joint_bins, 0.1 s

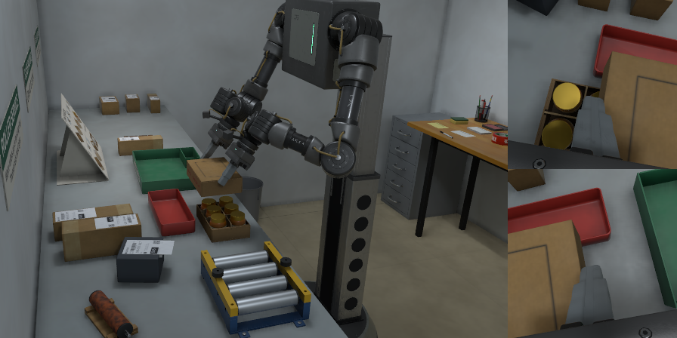R joints 22 5 -47 104 -70 -97 -65, 462 -39 971, 57 -3 -82, 0 -100 4, 0. L joints 13 23 -33 117 -66 -85 -76, 460 184 971, 57 4 -82, 1 -100 -4, 0. Torso joints 946. Base. Camera 877 1600 1570, -32 -88 -35, -94 33 4

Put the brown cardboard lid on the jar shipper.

128 128 128 127 128 128 128 0 128 128 128 127 128 128 128 0 128 125 128 128
